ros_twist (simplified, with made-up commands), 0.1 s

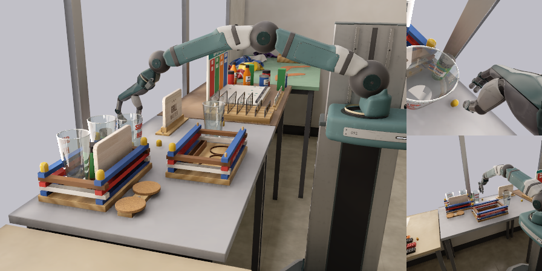R 145 -774 908, 0 1 -100, 9 -100 -1, 31, tips 15 24 124, 24 70 125, 7 70 125. Base. Camera 1359 -103 1312, -90 -29 -32, -31 95 1

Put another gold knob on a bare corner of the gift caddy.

twist: {linear: {x: 0.002, y: -0.001, z: -0.142}, angular: {x: 0.00, y: 0.00, z: 0.00}}
gripper: {position: 0.032}
thumb: {thumb_x: 0.000, thumb_y: 0.000, thumb_z: 0.000}
index: {index_x: 0.000, index_y: 0.000, index_z: 0.000}
middle: {middle_x: 0.000, middle_y: 0.000, middle_z: 0.000}
cmd_vel: {linear: {x: 0.000, y: 0.000}, angular: {z: 0.00}}
